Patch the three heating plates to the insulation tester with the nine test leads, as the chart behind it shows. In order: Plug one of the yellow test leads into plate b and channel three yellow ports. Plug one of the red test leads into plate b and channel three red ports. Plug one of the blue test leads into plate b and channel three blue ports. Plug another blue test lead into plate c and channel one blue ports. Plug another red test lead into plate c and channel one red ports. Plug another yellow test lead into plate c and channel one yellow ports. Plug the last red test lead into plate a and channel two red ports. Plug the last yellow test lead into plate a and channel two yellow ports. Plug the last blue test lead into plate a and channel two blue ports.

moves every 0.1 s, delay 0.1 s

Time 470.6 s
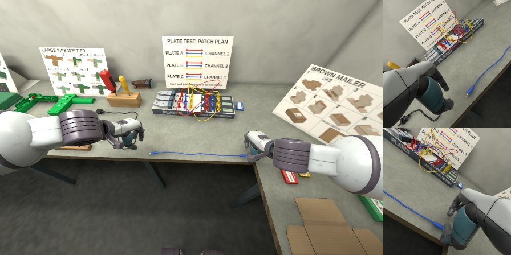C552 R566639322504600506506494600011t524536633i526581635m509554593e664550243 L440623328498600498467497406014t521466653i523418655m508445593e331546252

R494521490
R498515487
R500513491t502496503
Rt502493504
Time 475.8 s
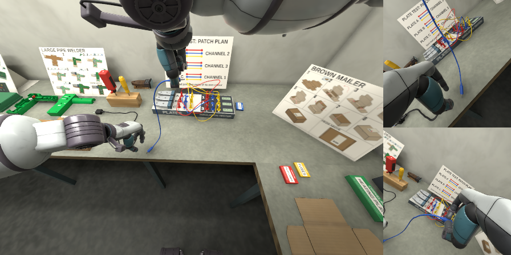C552 R490552337504600507512493599000t524544632i528568635m509555579e600499310 L440627328498600498467497406014t521466653i523418655m508445593e331546253

hold
hold
hold
L501501502499495501500
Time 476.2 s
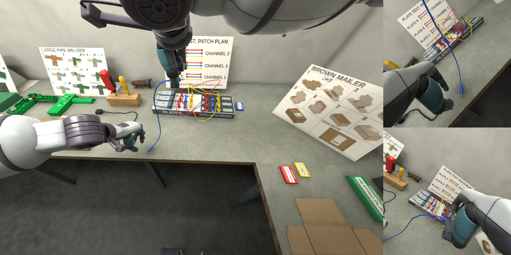C552 R490552337504600507512493599000t524544632i528568635m509555579e600499310 L440627328498600498467497406014t521466653i523418655m508445593e331546253

R500499500 L503503503498489502500
R500498501 L505504503497485502500
R501497501 L506504502497483502500
R500497500 L506504501497482503500
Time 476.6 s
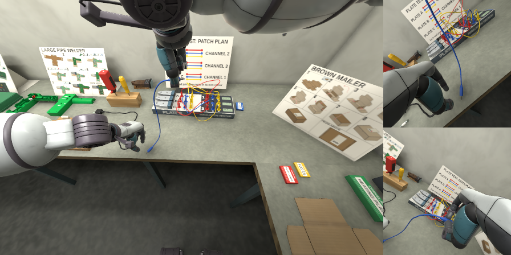C552 R490552337504600507512493599000t524544632i528568635m509555579e600498310 L441628328497600494485493401014t521466653i523418655m508445593e334549260

L507504500496482503500e514508532
R500498500 L507505500496482503500e516507533
R500498500 L506504500496482504500
R500497500 L506504499496482504500
